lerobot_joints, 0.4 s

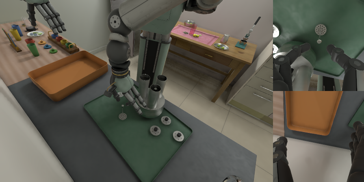R joints -14 132 19 117 -70 36 46, 436 -389 337, 0 0 -100, 0 100 0, 126, tips 0 -75 145, 23 74 147, 0 74 147, -23 74 147. L joints 113 3 -129 93 -55 20 -101, 525 28 128, 1 7 -100, -17 -98 -7, 32, tips 0 26 145, 23 -102 129, 0 -24 146, -23 -99 133. Torso joints 708. Base. Camera 852 188 560, -67 -21 -71, -36 93 7
{"right_j1.pos": -13.9, "right_j2.pos": 132.0, "right_j3.pos": 19.4, "right_j4.pos": 116.6, "right_j5.pos": -69.6, "right_j6.pos": 35.8, "right_j7.pos": 45.9, "right_grip.pos": 100, "right_thumb_x.pos": 0.0, "right_thumb_y.pos": -75.3, "right_thumb_z.pos": 145.1, "right_index_x.pos": 23.0, "right_index_y.pos": 73.6, "right_index_z.pos": 146.7, "right_middle_x.pos": 0.0, "right_middle_y.pos": 73.6, "right_middle_z.pos": 146.7, "right_ring_x.pos": -23.0, "right_ring_y.pos": 73.6, "right_ring_z.pos": 146.7, "left_j1.pos": 113.0, "left_j2.pos": 2.8, "left_j3.pos": -128.7, "left_j4.pos": 93.4, "left_j5.pos": -55.3, "left_j6.pos": 20.0, "left_j7.pos": -101.3, "left_grip.pos": 25, "left_thumb_x.pos": 0.0, "left_thumb_y.pos": 25.7, "left_thumb_z.pos": 144.8, "left_index_x.pos": 23.0, "left_index_y.pos": -102.3, "left_index_z.pos": 129.0, "left_middle_x.pos": 0.0, "left_middle_y.pos": -24.0, "left_middle_z.pos": 146.3, "left_ring_x.pos": -23.0, "left_ring_y.pos": -98.8, "left_ring_z.pos": 132.5, "t1.pos": 708.4, "forward.pos": 0.0, "left.pos": 0.0, "turn_left.pos": 0.0}

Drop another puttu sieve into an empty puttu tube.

{"right_j1.pos": -13.9, "right_j2.pos": 132.0, "right_j3.pos": 19.4, "right_j4.pos": 116.6, "right_j5.pos": -69.6, "right_j6.pos": 35.8, "right_j7.pos": 45.9, "right_grip.pos": 100, "right_thumb_x.pos": 0.0, "right_thumb_y.pos": -75.3, "right_thumb_z.pos": 145.1, "right_index_x.pos": 23.0, "right_index_y.pos": 73.6, "right_index_z.pos": 146.8, "right_middle_x.pos": 0.0, "right_middle_y.pos": 73.6, "right_middle_z.pos": 146.8, "right_ring_x.pos": -23.0, "right_ring_y.pos": 73.6, "right_ring_z.pos": 146.8, "left_j1.pos": 110.5, "left_j2.pos": 2.3, "left_j3.pos": -129.8, "left_j4.pos": 92.1, "left_j5.pos": -54.3, "left_j6.pos": 18.2, "left_j7.pos": -101.6, "left_grip.pos": 16, "left_thumb_x.pos": 0.0, "left_thumb_y.pos": 18.8, "left_thumb_z.pos": 144.8, "left_index_x.pos": 23.0, "left_index_y.pos": -102.3, "left_index_z.pos": 129.0, "left_middle_x.pos": 0.0, "left_middle_y.pos": -18.0, "left_middle_z.pos": 146.3, "left_ring_x.pos": -23.0, "left_ring_y.pos": -103.0, "left_ring_z.pos": 129.2, "t1.pos": 708.4, "forward.pos": 0.0, "left.pos": 0.1, "turn_left.pos": 0.0}
